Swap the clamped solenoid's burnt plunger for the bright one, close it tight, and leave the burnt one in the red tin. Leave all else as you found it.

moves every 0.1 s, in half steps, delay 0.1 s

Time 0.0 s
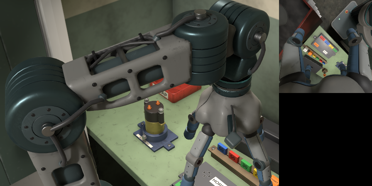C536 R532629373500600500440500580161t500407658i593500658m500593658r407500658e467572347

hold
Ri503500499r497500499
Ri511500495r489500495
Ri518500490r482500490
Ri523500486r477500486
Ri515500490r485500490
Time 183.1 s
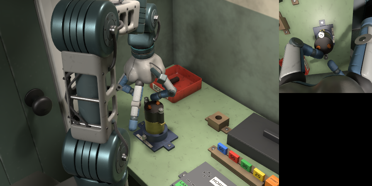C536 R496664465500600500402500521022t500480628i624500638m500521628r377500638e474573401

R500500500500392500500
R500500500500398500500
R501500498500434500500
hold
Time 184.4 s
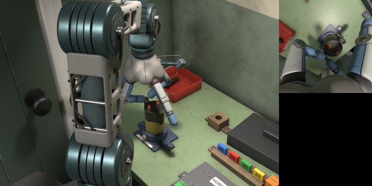C536 R496664465500600500416500446009t500487628i624500638m500515628r377500638e477573400

Rt500505500m500500499
Rt500501499m500498498
Rt500501498i496500503m500496496r503500503
Ri493500506r505500504
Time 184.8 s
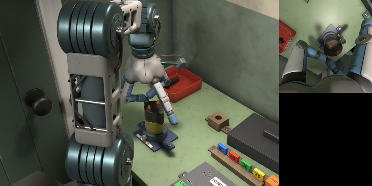C536 R496664465500600500416500446004t500490628i624500638m500513627r377500638e477573400

R500502500500522500500m500496498r506500505
R500502500500566500500i494500505r507500505
R500502500500598500500i493500505r506500504
R500502500500610500500t500502498r505500504
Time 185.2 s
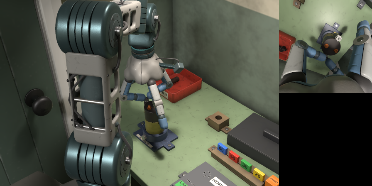C536 R496664465500600500404500473004t500489627i616500645m500512627r384500644e476573400

R500502500500612500500
R500502500500612500500
R500502500500612500500i497500502r504500503
R502502501500610500500t500503498i495500503r506500504
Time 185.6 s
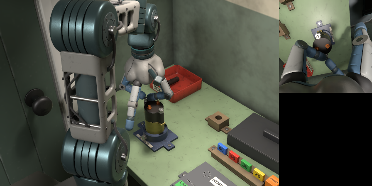C536 R496664464500600500414500551004t500489627i612500648m500512627r387500647e474573401

R500502503500610500500i494500504m500496497r506500504
R500502503500612500500t500504497i494500504m500495496r506500504
R500502503500612500500i494500504r506500503
R500502503499610502500i493500503r505500503
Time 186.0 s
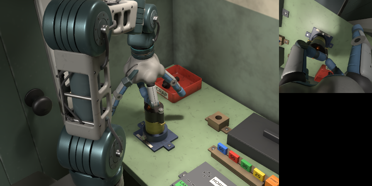C536 R496664464501600500478500597004t500489627i605500652m500512627r394500652e471573402

R502502501499610502500
R502502501500612500500i496500502r505500502
R502502501500612500500
R502502501500610500500
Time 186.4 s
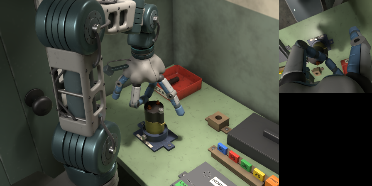C536 R496664464500600500555500584004t500489627i599500655m500512627r400500655e467572404

R502502501500610500500
R502502501500612500500i498500501r501500501
R502502501500612500500
R502502501500612500500
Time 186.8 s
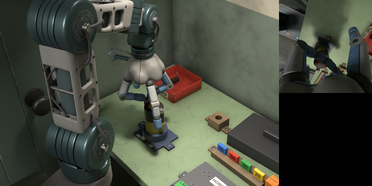C536 R496664464500600500598500519004t500489627i598500656m500512627r402500655e463572406

R502502501500612500500
R502502501500610500500
R502502501500610500500
R503502500500612500500
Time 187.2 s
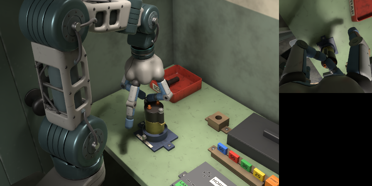C536 R496665465500600500582500442004t500489627i597500656m500512627r402500656e459572409

R503502500500612500500
R503502500500612500500
R503502500500588500500
R503502500500544500500
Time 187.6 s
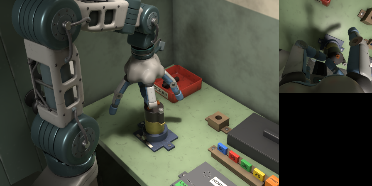C536 R496665465500600500516501401004t500489627i597500656m500512627r402500656e455572411

hold
hold
R500500500500500500500
hold
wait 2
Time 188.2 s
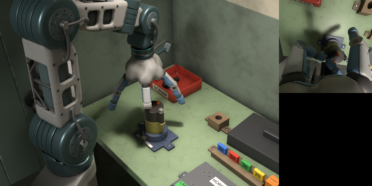C536 R496664465500600501505501400004t500489627i597500656m500512627r402500656e454572412

R501502498500498500500m500496498
R503502500500496500500t500502499m500498499
R503502500500496500500t500499500m500501500
R503502500500490500500t500497500m500503500
R501502498500454500500t500495500m500505500
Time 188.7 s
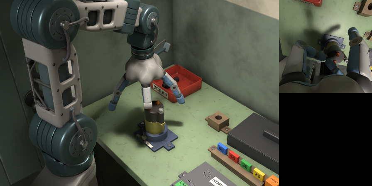C536 R496664465500600501507501400004t500489627i597500656m500512627r402500656e454572412

R500502500500414500500t500490500i511500494m500510500r489500494
R500500500500394500500t500493500i515500491m500506500r485500491
R500500500500390500500i515500491r480500487
R500500500500390500500i514500490
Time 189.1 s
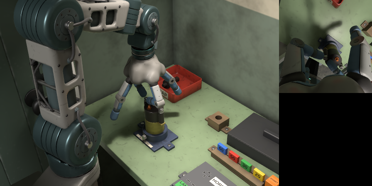C536 R496665465500600500555500417021t500480627i605500652m500520627r395500652e457572411

R500500500500390500500i511500492r489500491
R500500500500390500500i509500493r493500494
R500500500500390500500i506500495r495500496
R500498500500390500500i504500496
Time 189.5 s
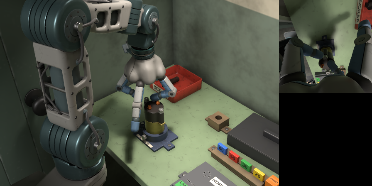C536 R496665465500600500598500482022t500480627i620500642m500520627r379500641e461572408

R500498500500390500500
R500500500500392500500
R501500498499392502500
R501500498500390500500i500500501
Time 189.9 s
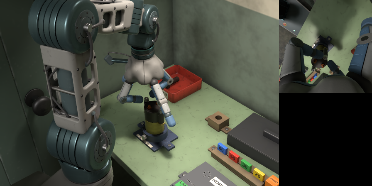C536 R496665465500600500581500558022t500480627i623500638m500520627r376500638e464572406

R500500500500390500500
R500500500500390500500i501500500
R500500500500392500500
R500500500500392500500
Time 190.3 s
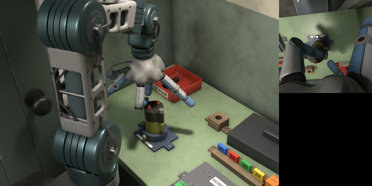C536 R496665465500600500514500599022t500480627i624500638m500520627r376500638e468572404

R500500500500390500500
R500500500500390500500
R500500500500390500500
R500500500500392500500
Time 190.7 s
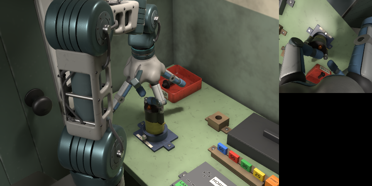C536 R496665465500600500439500579022t500480627i624500638m500520627r376500638e472573402

R500500500500392500500
R500500500500390500500
R500500500501390498500
R500500500501390498500
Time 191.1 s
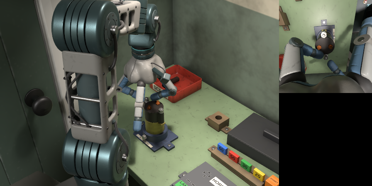C536 R496665465500600500401500511022t500480627i624500638m500520627r376500638e475573401

R500500500500398500500
R501500498500436500500
R500500500500476500500
hold
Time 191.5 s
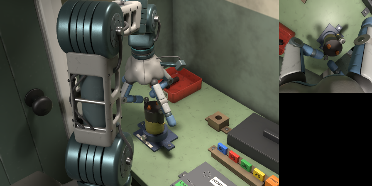C536 R496665465500600500415500447022t500480627i624500638m500520627r376500638e476573400

R500500500
hold
Rt500505500m500495500
R500498500
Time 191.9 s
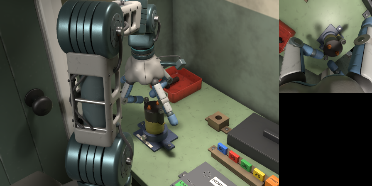C536 R496665465500600500416500445022t500480627i624500638m500520627r376500638e477573400

Rt500505500
Rt500505500m500495500
Rt500505500m500495500
Rt500505500
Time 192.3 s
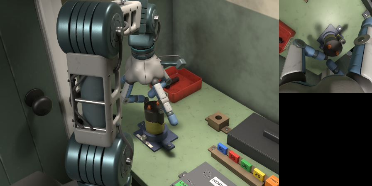C536 R496665465500600500416500446011t500486627i624500638m500515627r376500638e476573400

Rt500505500
Rt500500499m500499499
Rt500501498i498500502m500497497r501500501
R500502500500508500500i496500504r504500503
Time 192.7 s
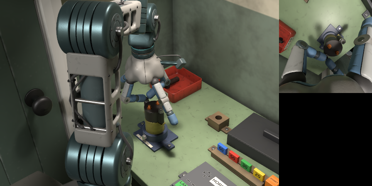C536 R496664465500600500416500446004t500490628i624500638m500513628r376500638e476573400

R500500500500544500500i494500505r505500504
R500500500500584500500i495500504r505500505
R500500500500606500500t500502499i495500504m500496498r507500505
R500500500500610500500t500502498i493500505m500496497r507500505
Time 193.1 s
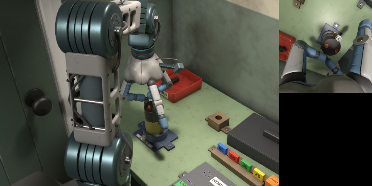C536 R496664465500600500404500474004t500489627i619500643m500512627r381500642e476573400

R500502500500612500500t500503498i493500505m500495497r507500505
R500502500500612500500i493500505m500495496r507500505
R500502500500610500500t500503497i493500505m500494495r507500505
R502502501500610500500i493500505r507500504
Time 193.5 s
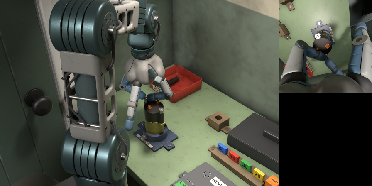C536 R496664464500600500414500552004t500489627i612500648m500512627r389500648e473573401

R502502501500610500500i493500504r507500504
R502502501500610500500
R502502501499610502500i497500502r506500503
R502500501499610502500i496500502m500495496
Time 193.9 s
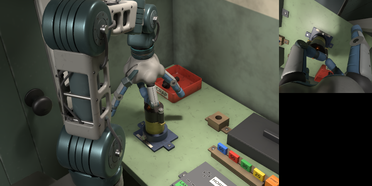C536 R496665464501600500478500597004t500489627i604500653m500512627r397500653e470573403

R502500501500610500500
R502502501500612500500i498500501r503500501
R502502501500612500500i498500501
R502502501500610500500
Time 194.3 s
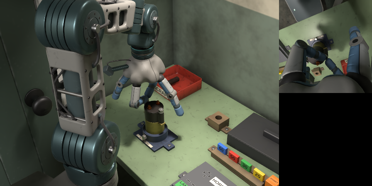C536 R496665464500600500555500584004t500489627i600500655m500512627r401500655e467572405

R502502501500610500500
R502502501500610500500
R502502501500610500500
R502502501500610500500
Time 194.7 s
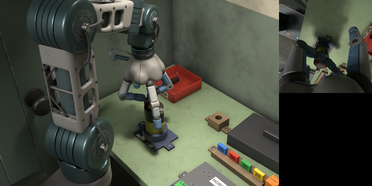C536 R496665464500600500598500518004t500489627i599500655m500512627r403500656e463572407

R502502501500612500500
R502502501500612500500
R502502501500610500500
R502502501500610500500
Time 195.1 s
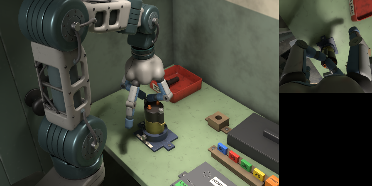C536 R496665464500600500581500441004t500489627i599500655m500512627r403500656e459572409

R502502501500610500500
R502502501500602500500
R503502500500566500500
hold
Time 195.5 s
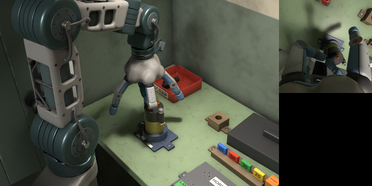C536 R496665465500600501516501401004t500489627i599500655m500512627r403500656e455572412

hold
hold
Rt500502499m500497498
R502502501500496500500t500499500m500499500
Rt500498500m500502500
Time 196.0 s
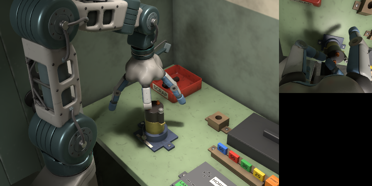C536 R496665465500600501505501400004t500489627i599500655m500512627r403500656e454572412

R502502501500488500500t500495500m500505500
R500500500500452500500t500492500i507500496m500509500r492500496
R500500500500412500500i515500491m500508501r486500492
R501500498500392500500i515500491r481500488
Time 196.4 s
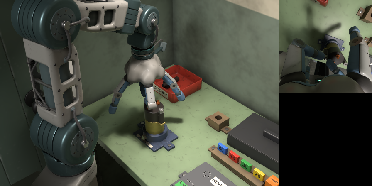C536 R496665465500600501529501404016t500482627i602500654m500518627r399500654e455572412

R501500498500390500500t500498501i514500490m500502501r483500489
R500500500500390500500i511500492r487500491
R500500500500390500500i508500493r492500493
R502500501500390500500i506500495r495500496
